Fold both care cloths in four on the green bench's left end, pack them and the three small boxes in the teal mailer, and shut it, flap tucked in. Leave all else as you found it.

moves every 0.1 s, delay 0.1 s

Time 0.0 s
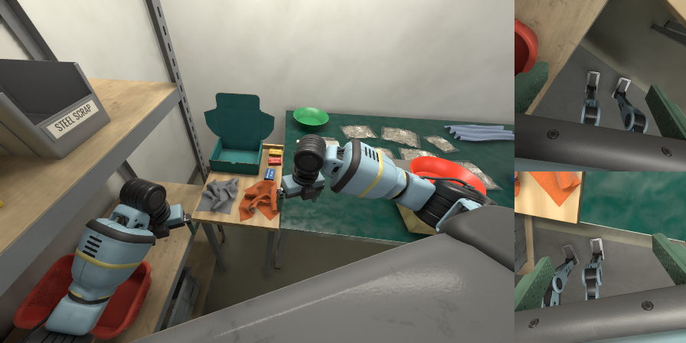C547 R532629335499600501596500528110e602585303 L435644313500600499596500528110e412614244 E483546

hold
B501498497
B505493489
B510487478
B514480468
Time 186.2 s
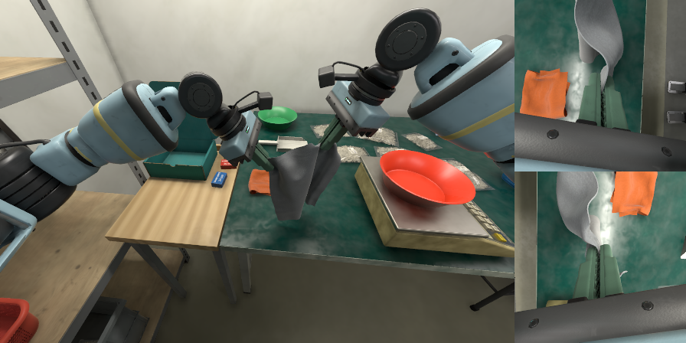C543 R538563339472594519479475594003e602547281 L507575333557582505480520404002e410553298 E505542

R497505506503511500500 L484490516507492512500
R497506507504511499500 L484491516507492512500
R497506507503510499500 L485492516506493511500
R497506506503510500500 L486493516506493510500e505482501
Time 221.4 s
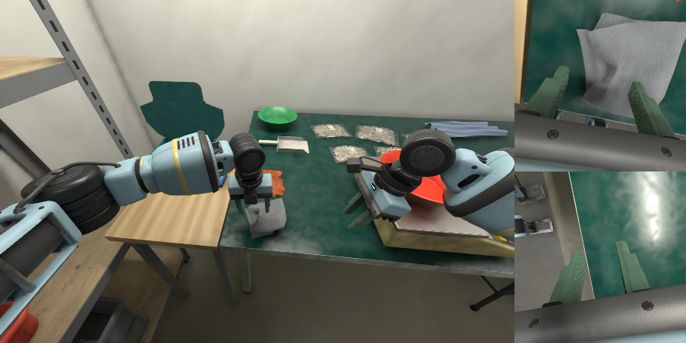C543 R557601315471596501505500600035e625565259 L498617332505600501600495499070e425562300 E505542

L507483497503502503500
L506483498503502503500
L506485498503502503500
L504491499
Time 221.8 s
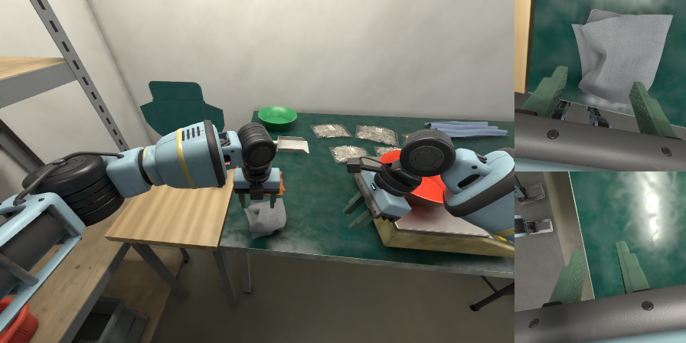C543 R557601315471596501505500600035e625565259 L501611331501600506600499496071e428558301 E505542

L501497500501501500500
hold
L499500500500500500500
hold
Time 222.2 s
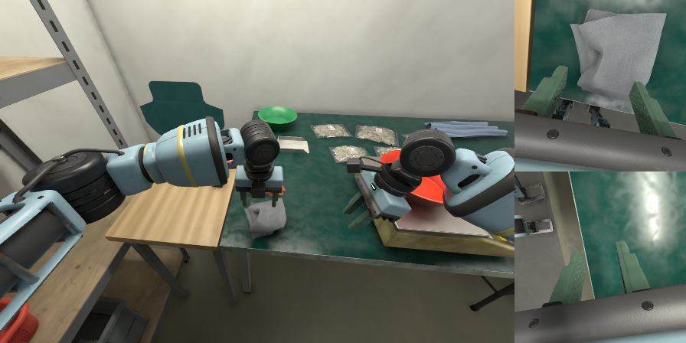C543 R557601315471596501505500600035e625565259 L501609331501600507600500495071e429557301 E505542

L499500500500502500500
L498501500500504500496e497496500
L497501501501507500500
L497500501501510499496
L496500501501512499500
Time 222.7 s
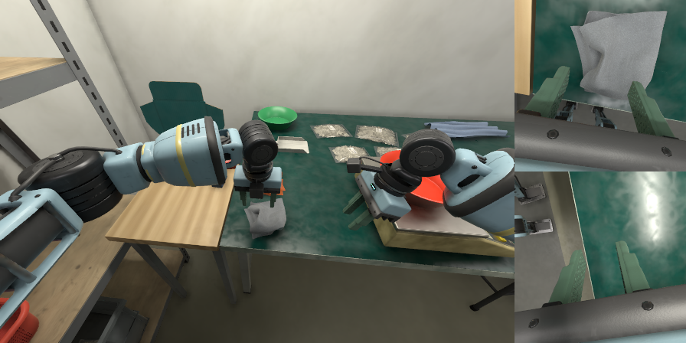C543 R557602315471596501505500600035e625565259 L500610331501600508599500486065e427556301 E505542

L495499501502515499496
L494500502502517499500
L494500502502517499497
L494500502503518499500
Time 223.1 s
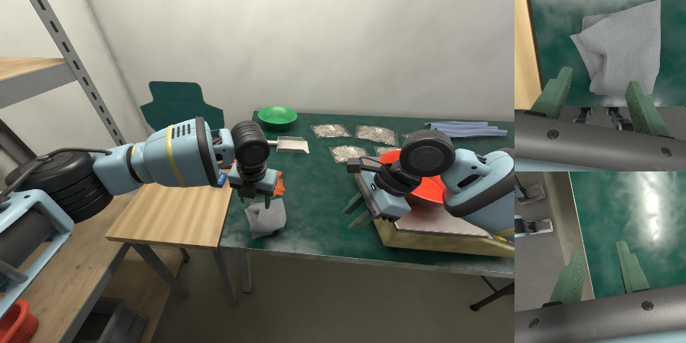C543 R557602315471596501505500600035e625565259 L498609332505599509593498463058e422556301 E505542

L494500501503518500496
L494500501502518500500
L495500502502518499497
L496500501502518499500e490497498
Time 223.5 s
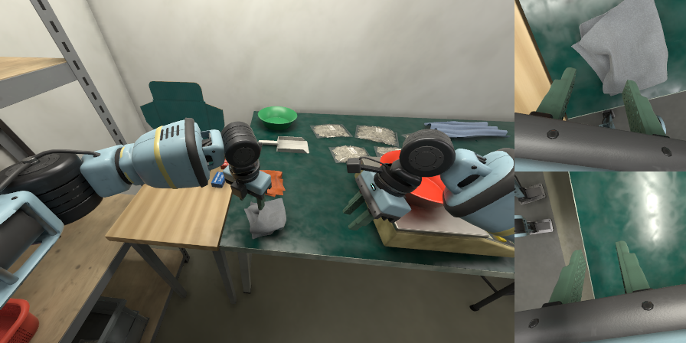C543 R557602315471596501505500600035e625565259 L495609333509599511579499439051e418557300 E505542

L495500501502518499500
L495500501502518499500
L496501501501519498496
L497501502501519498500
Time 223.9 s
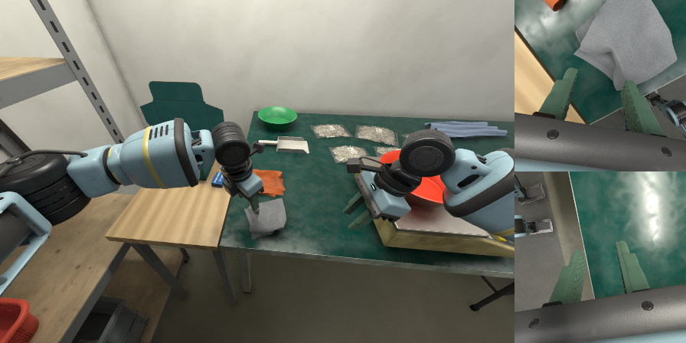C543 R557602315471596501505500600035e625565259 L493609333515598510559500419047e414556299 E505542

L497502502501518498500
L496503501501518498500
L496503501501518498496
L497503501501518497500
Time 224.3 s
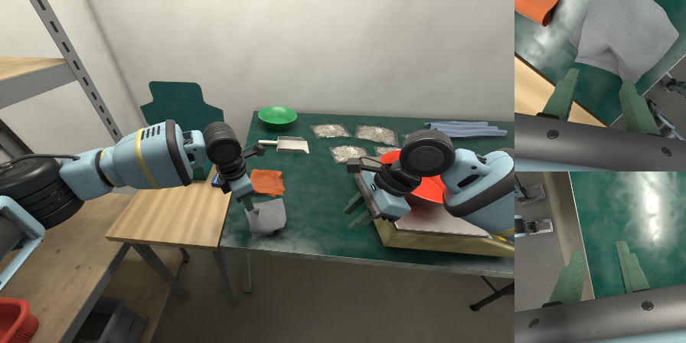C543 R557602315471596501505500600035e625565259 L492611334521598506534499406043e411558297 E505542

L497504501501518497500
L497504501501517498500e497500499
L498503501501515499500
L499503500501513499500
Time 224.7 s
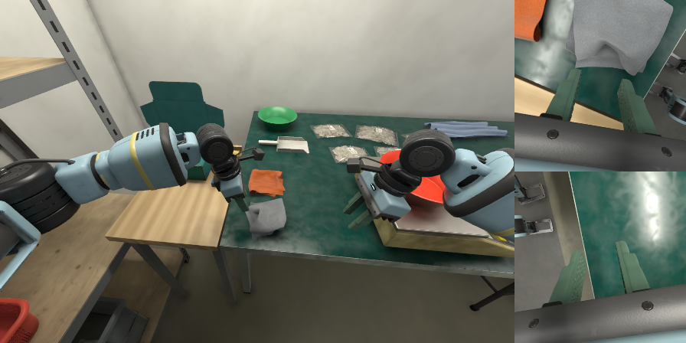C543 R557602315471596501505500600035e625565259 L491612334526597501507499400043e409559297 E505542

L499503500500511499497
L499502500500508499500
L500501500500505499500
hold
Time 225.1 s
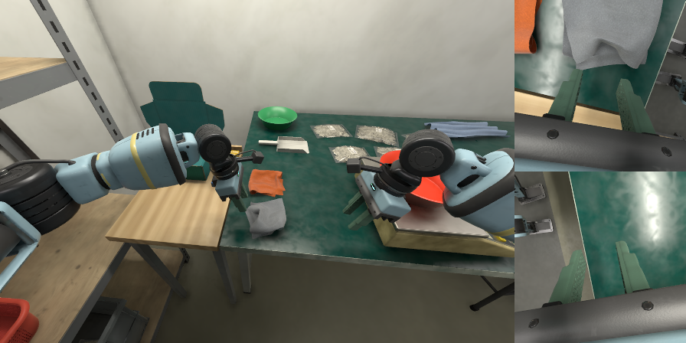C543 R557602315471596501505500600035e625565259 L490613334527596498493500400040e409560297 E505542

hold
hold
L503500499500497501500
L506500499500494502503
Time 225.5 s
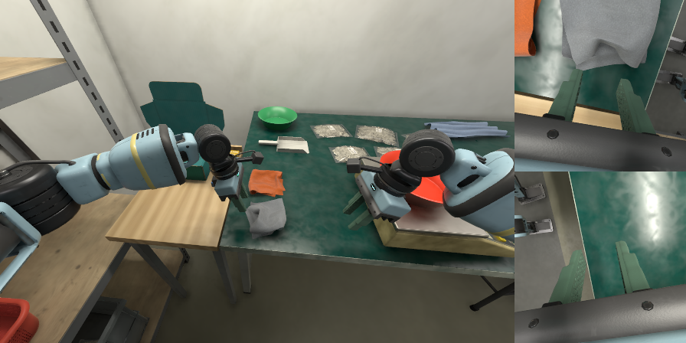C543 R557602315471596501505500600035e625565259 L490613334527596498492500400040e409560297 E505542

L509500499500490503500
L511500498499486504506
L513500497499483505500
L514500497499482506509
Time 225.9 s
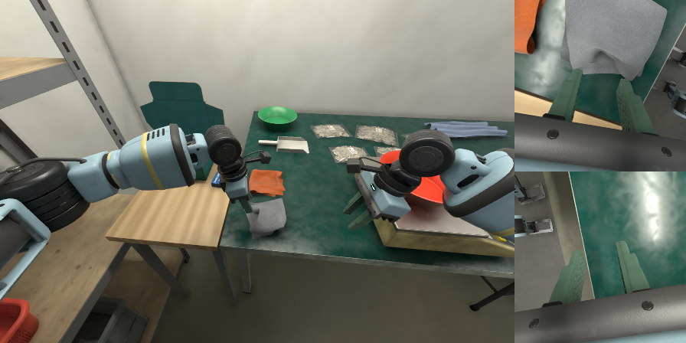C543 R557602315471596501505500600035e625565259 L495613333521598502513499401045e415559298 E505542

L514500497499482506500
L513500498499482505500e521493506
L513502498498482505500
L512503497497482505503
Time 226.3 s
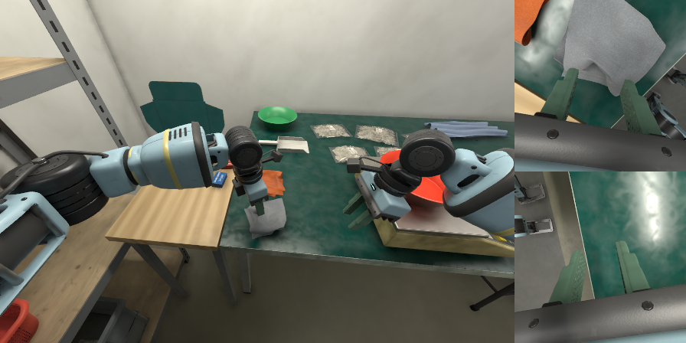C543 R557602315471596501505500600035e625565259 L501613332511599505540500408049e424557301 E505542

L512506497497482504500
L511508498497482504500
L510510498497483504500
L509509498497485504500
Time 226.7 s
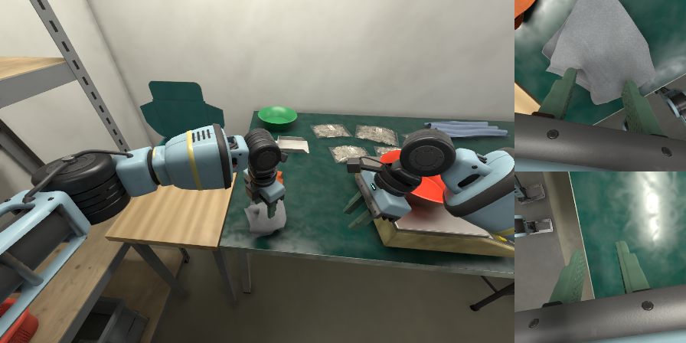C543 R557601315471596501505500600035e625565259 L506616331504600502561499421052e431557301 E505542

L507507498498488503500
L505506499499492502500
L503511499
L503516499500499500500
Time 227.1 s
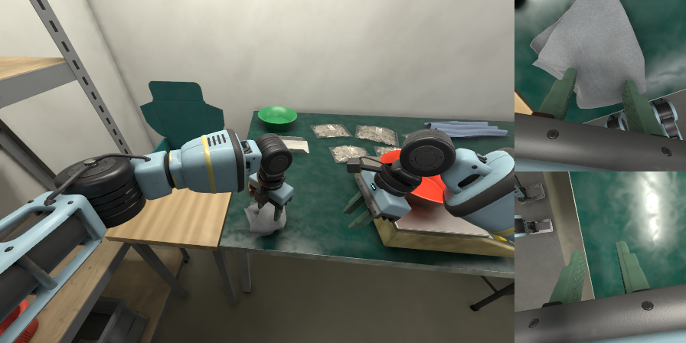C543 R557601315471596501505500600035e625565259 L509620330500600500573500432052e438560301 E505542

L504518499
L504517499e503506498
L502513499e503503499
L501509500
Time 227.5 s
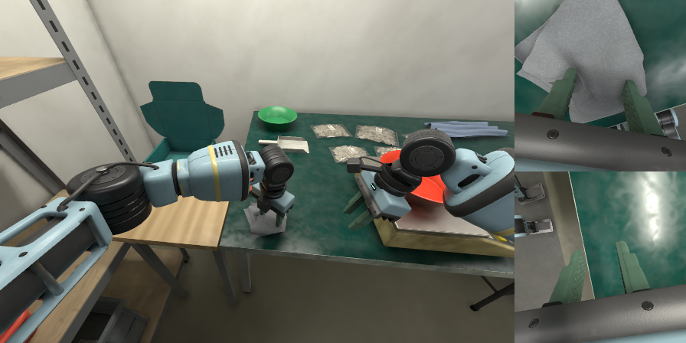C543 R557602315471596501505500600035e625565259 L510628330500600500573500432052e440563300 E505542

L501507500
L501506500
L500506499
hold
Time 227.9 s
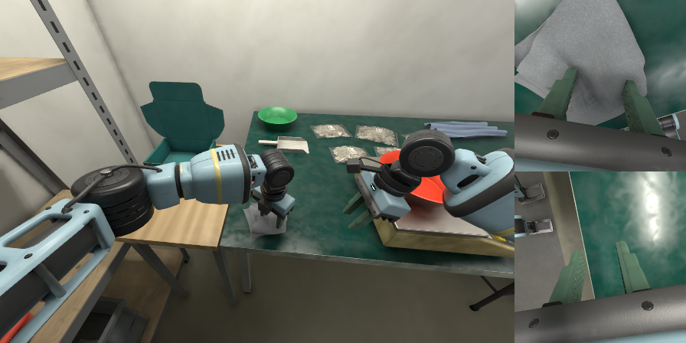C543 R557602315471596501505500600035e625565259 L511629330500600501573501432052e441564300 E505542

hold
L499501499
R500500501500501500500 L500496499499500499500
R499500501500502499500 L500489499
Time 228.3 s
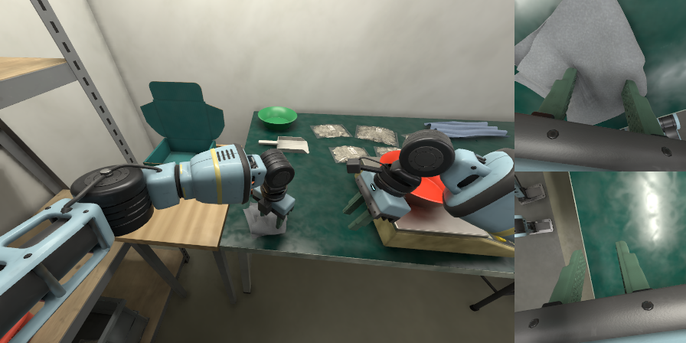C543 R557602315471596501506500600035e625565259 L510628330500600501573500432052e440564300 E505542

R499500501500503499500 L499483499500500499500
R498501501500504499500 L499479499501500498500
R497501502500505499500 L498478499502500498500
R495502503499509498500 L496480499504499497500
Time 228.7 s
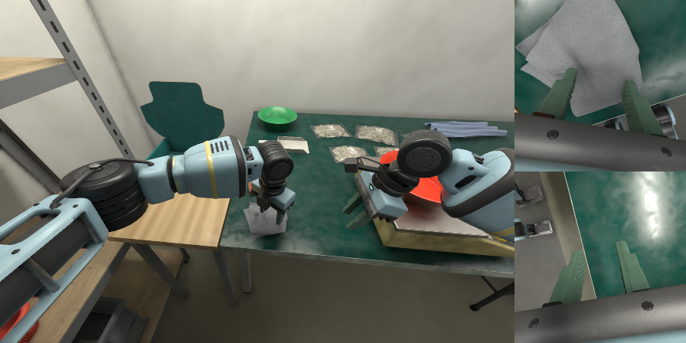C543 R557602316472596503511500599035e624565259 L510621330502600502573500432052e438561301 E505542

R493502505499513497503 L495484498505498496496
R491503507498516496500e492496511 L491486498506498495500
R489504508498517496500e489497513 L487487497506498494494e472493499
R487505509498518496500 L484489496506498494500
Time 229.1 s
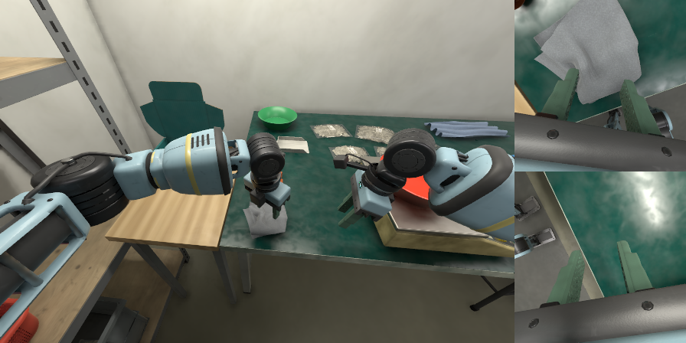C543 R553603318479598506534502594038e620565264 L506613328510599512575500434045e427557301 E505542

R486505510498518496504 L482490495507498494500
R485506511498517496500 L481492494507497494500
R484506511498517496500 L480493494506497495496
R484506511498517495500 L480495494506498495500
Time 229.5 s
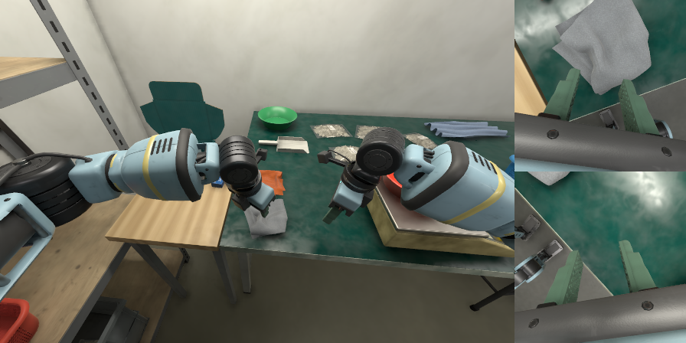C543 R547606323485599507556502583042e614566269 L499609326517596521578500437041e416557299 E505542

R484506510498518496504 L482497495506498494500
R483506510498518498500 L483499495507497494500
R484506509498517499500 L485500495508497495496
R485506509498517500500 L486500495508497495500
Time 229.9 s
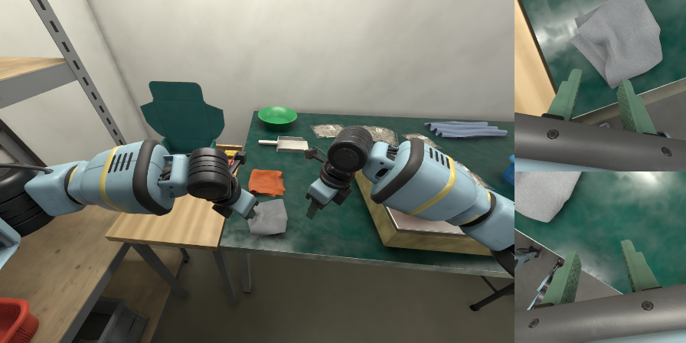C543 R539609328492599507578502562046e603567277 L490608324525591534581500441037e401559293 E505542

R484507509497518501500 L486500495508497495500
R483507509497518502500 L486501495508497495500
R482507508497517502504 L486501495508497495496
R482508508497517501500 L487500495508497494500e480503486
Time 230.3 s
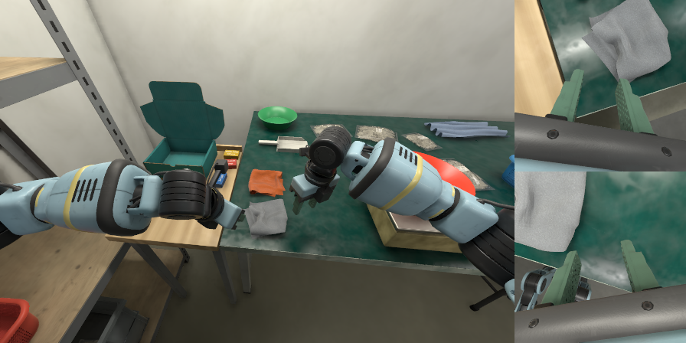C543 R533611331492600504591506541046e597569280 L485608322529585545583501444033e393561289 E505542

R482508508497518501500e482501507 L487500495508498495500
R483507508498516501500 L488500496507498495500
R485506507498514501500 L490501496506498496500
R487506505498512501500 L492501496506498497500
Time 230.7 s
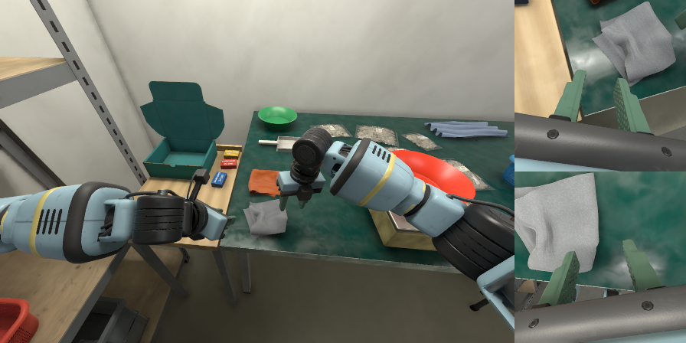C543 R524615335491600502599509514050e586570283 L479608320534576556585500448033e384564281 E505542

R490505505499509501500 L493500497505498497497
R493503504499507501500 L495500498503499497500
R494502502499505501500 L497500498502499498500
hold
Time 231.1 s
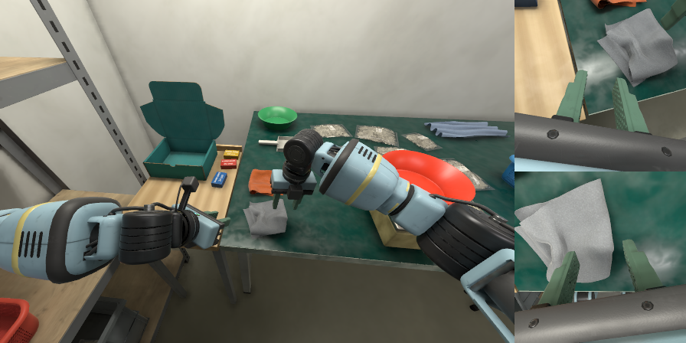C543 R520617337489599501599511502050e582571284 L476608318536571561586500450030e380565278 E505542

hold
hold
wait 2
R499507498500501499497
R498514496500502499492
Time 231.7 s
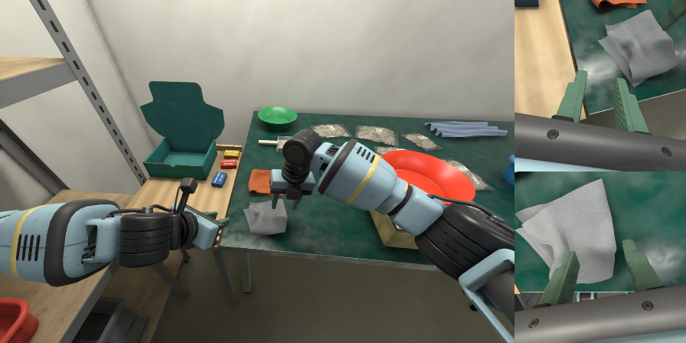C543 R520617337489599501599511502050e582571284 L476608318536571561587500450030e380565278 E505542

R497517494500503499500
R498516494
R499513497
R500510499
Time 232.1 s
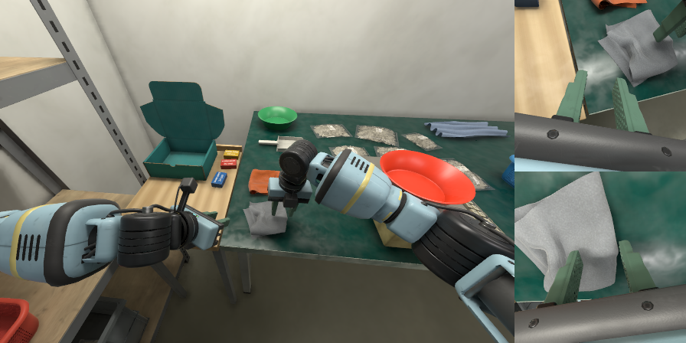C543 R519624334491600501600509499042e582576283 L476608318536571561587500450030e380565278 E505542

R500509500
R500509500
R500508500
R500508500
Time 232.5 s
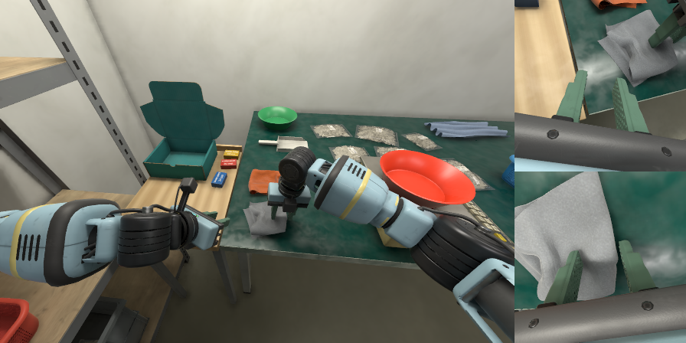C543 R519628334491600501600509499042e582578282 L476608318536571561587500450030e380565278 E505542

R500505500
hold
hold
R499501500500501500495
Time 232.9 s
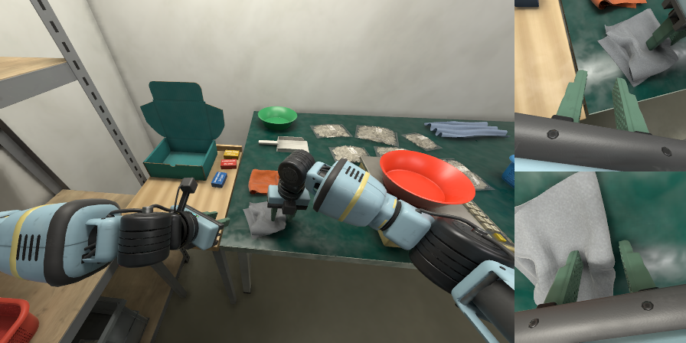C543 R519629334491600501600509499042e581578282 L476608318536571561587500450030e380565278 E505542

R498501500500501500489
R497501500
R497501500500500500493
R497501500
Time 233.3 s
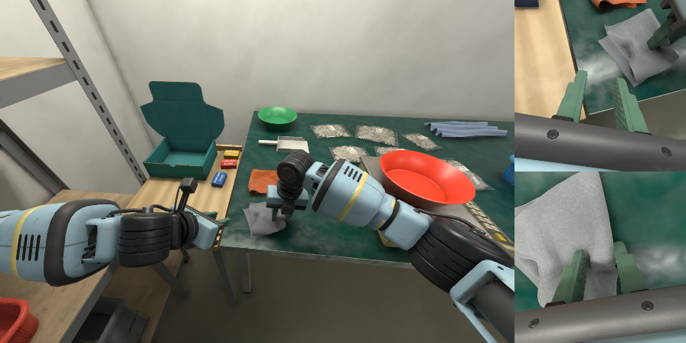C543 R518629334491600501600509498025e580578282 L476608318536571561587500450030e380565278 E505542

R497501500499500500495
R497500500
R497501500500500500495
R496501500
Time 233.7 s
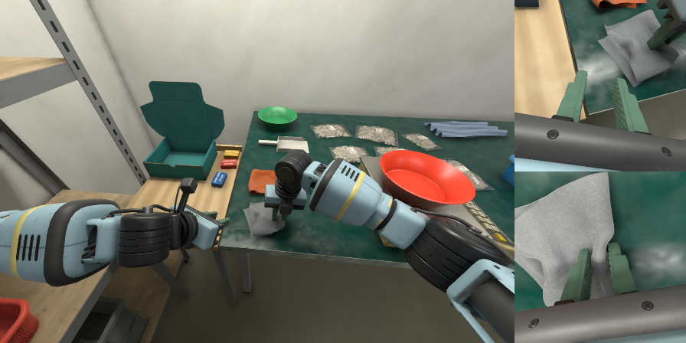C543 R517629334491600501600509498016e579578282 L476608318536571561587500450030e380565278 E505542

R497501500500500500494
R496501500
R496501500500500500496
R496501500
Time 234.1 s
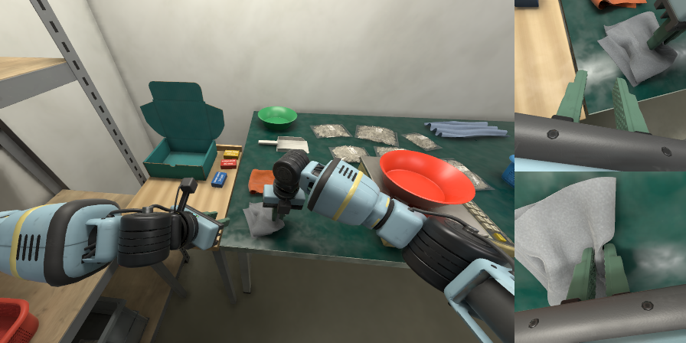C543 R516629335491600501600509498010e578578283 L476608318536571561587500450030e380565278 E505542

R496501500
hold
hold
R499501499500500500495
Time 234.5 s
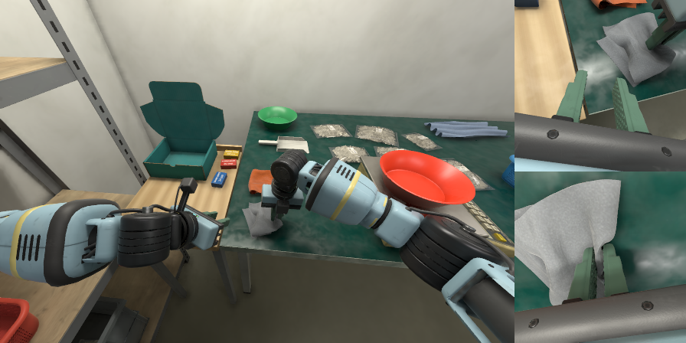C543 R515629335491600501600509498010e577578283 L476608318536571561587500450030e380565278 E505542

hold
hold
R499502500
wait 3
R499498499
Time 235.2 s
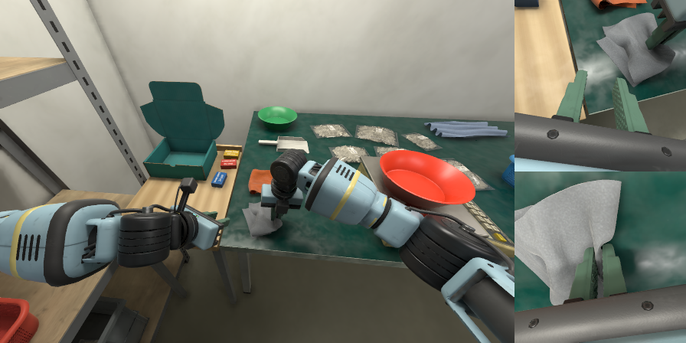C543 R515629335491600501600509498008e577578283 L476608318536571561587500450030e380565278 E505542

R498494499
R498492500
R499490500
R498487500500500501500e502491503
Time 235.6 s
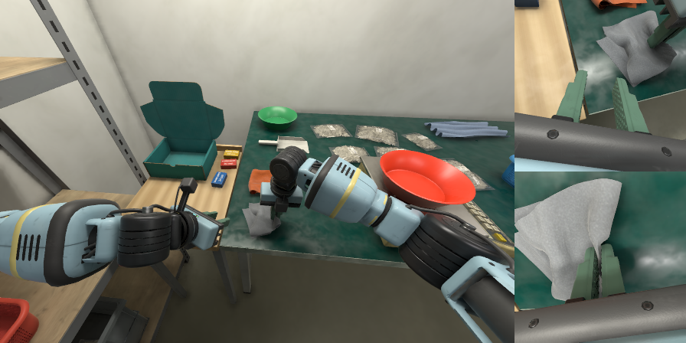C543 R514626334491600501600509498006e577577283 L476608318536571561587500450030e380565278 E505542

R497484501
R497483501500499501500
R496483500500499502500
R496483500500500502500
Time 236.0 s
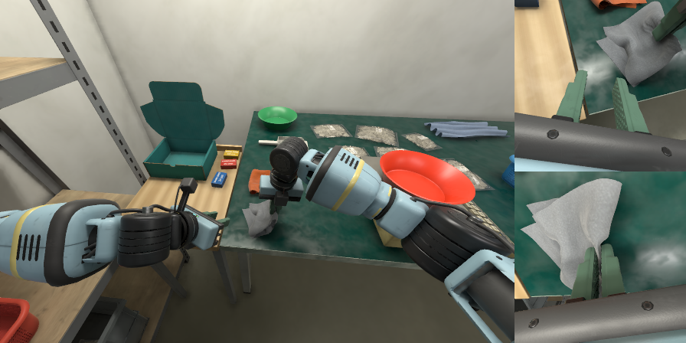C543 R512619335489599501599511499006e577573285 L476608318536571561587500450030e380565278 E505542

R497484501
R498490500
R499497500
hold
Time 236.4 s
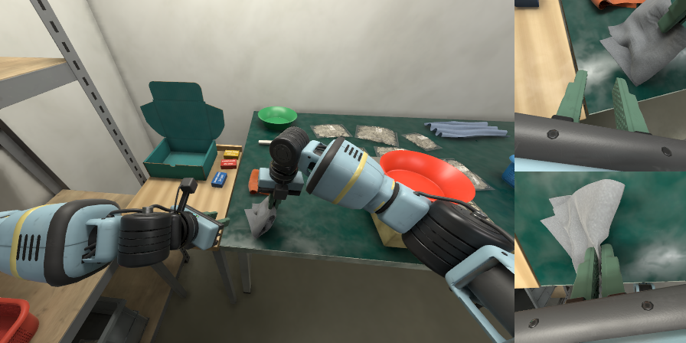C543 R511614335488599501599512498005e577571286 L476608318536571561587500450030e380565278 E505542

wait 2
R496497500500500501500
R491493500500501502500
R488488500500501502500
R488485500500501502500
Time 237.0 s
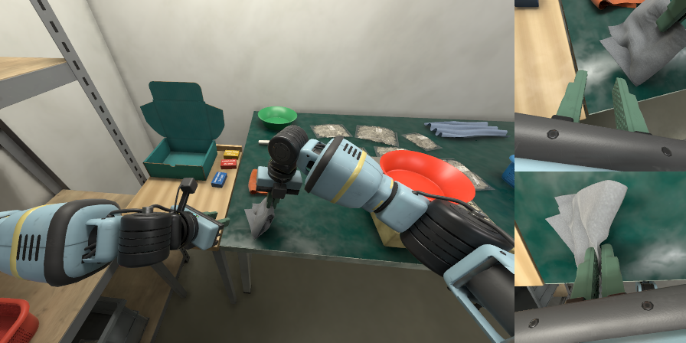C543 R509613335486599501599514498005e576571286 L476608318536571561587500450030e380565278 E505542

R490483500500501503500
R494482500500501503500
R497481500501501503500
R499481500500501503500
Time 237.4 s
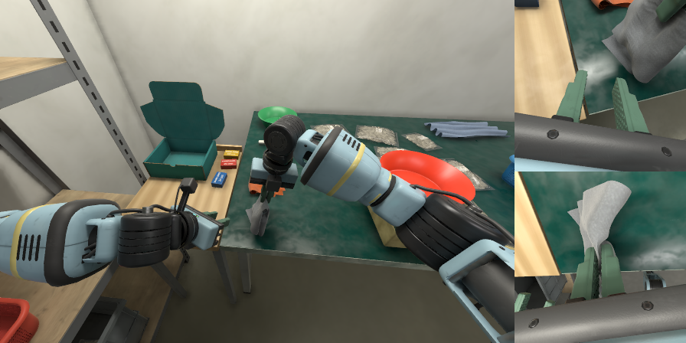C543 R505605335483598501598517496005e574568287 L476608318536571561587500450030e380565278 E505542

R501485500500501502500
R500489500
R500494500500500501500
hold
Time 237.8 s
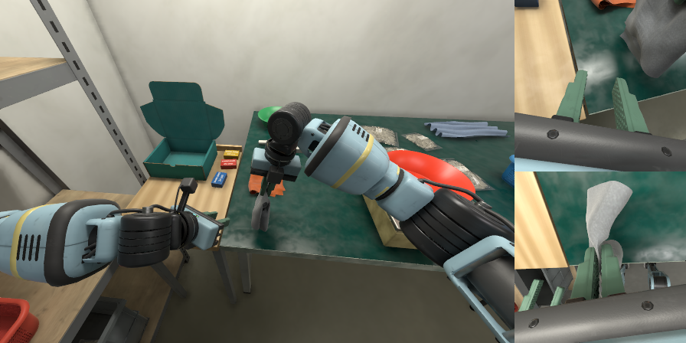C543 R505598335480598502598521495005e575566288 L476608318536571561587500450030e380566278 E505542

R500500500
hold
hold
hold
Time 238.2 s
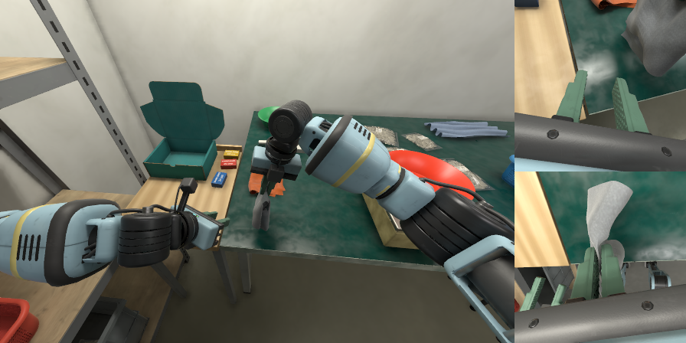C543 R505598335479598502598521495005e575566287 L476608318536571561587500450030e380565278 E505542

hold
hold
hold
hold
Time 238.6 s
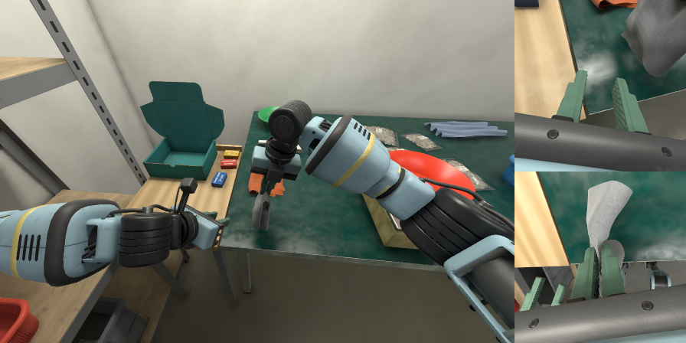C543 R505598335479598502598521495005e575566287 L476608318536571561587500450030e380565278 E505542

R501492500500502501500
R502484500499503502500
R503478500499504503500e506489502
R504475500499505504500
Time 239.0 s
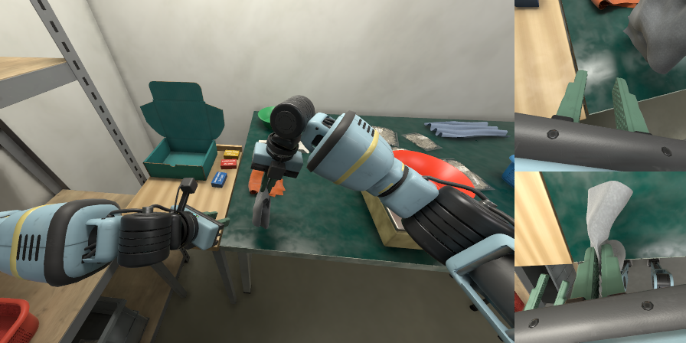C543 R506594335477597502597523493005e575565288 L476608318536571561587500450030e380565278 E505542

R504472500499505504500 L500500500
R503472500499505504500
R502477500499505504500
R502483500499504503500
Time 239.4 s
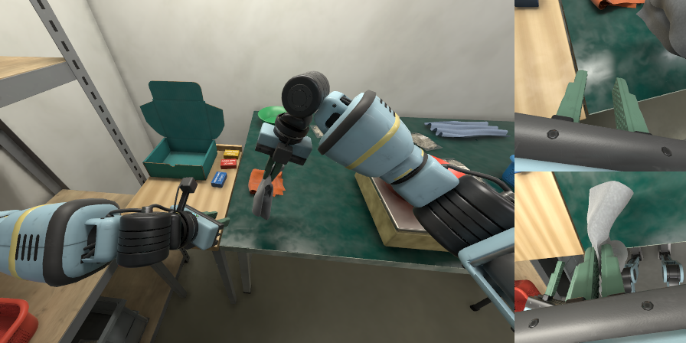C543 R507582335472596503595528485005e578560288 L476608318536571561587500450030e380565278 E505542

R502491500
hold
hold
hold
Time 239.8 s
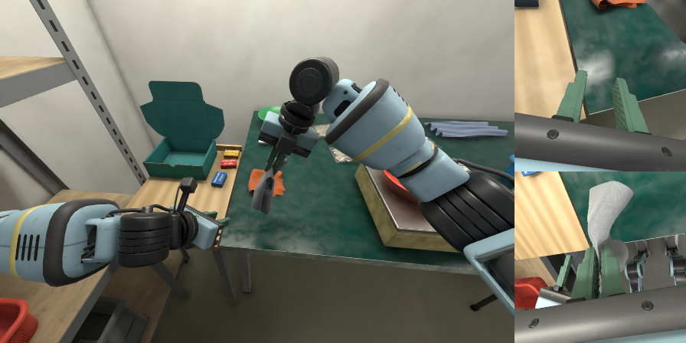C543 R508577334469595503593531481005e579558288 L476608318536571561587500450030e380565278 E505542

hold
hold
hold
Le500508497
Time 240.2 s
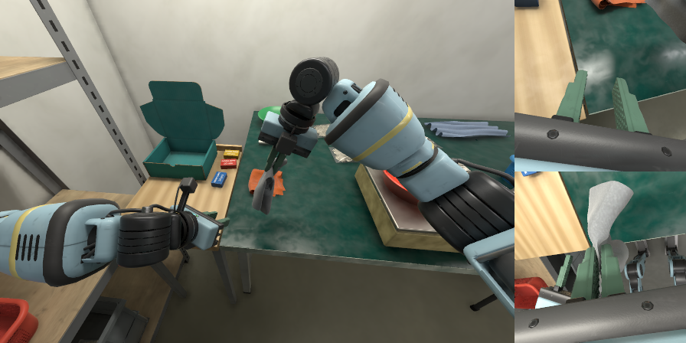C543 R508578335469595503593531481005e579558288 L476608318536571561587500450030e380565278 E505542

Le501519493
Le502524491
Le503526490
Le504527489
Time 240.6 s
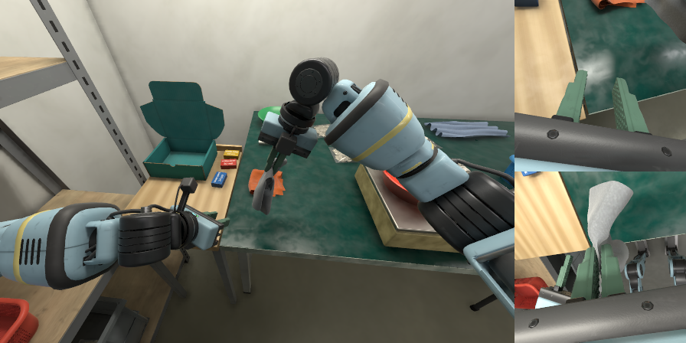C543 R508578335469595503593531481005e579558288 L476608318536571561587500450030e381575274 E505542

Le505527489
Le507527489
Le508527488
Le510527487
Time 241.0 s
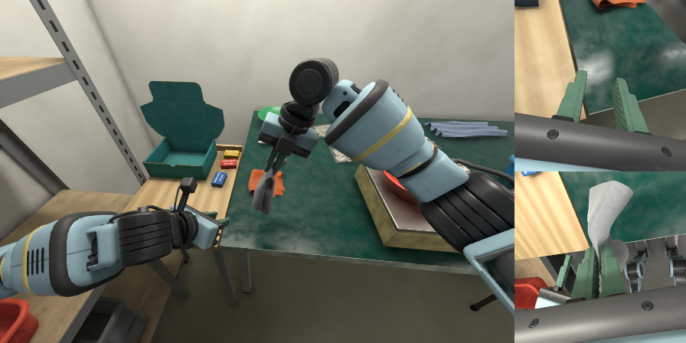C543 R508578335469595503593531481005e579558288 L476608318536571561587500450030e384587269 E505542

Le512528486
L500501500e514529486
Le516529486
Le519528485
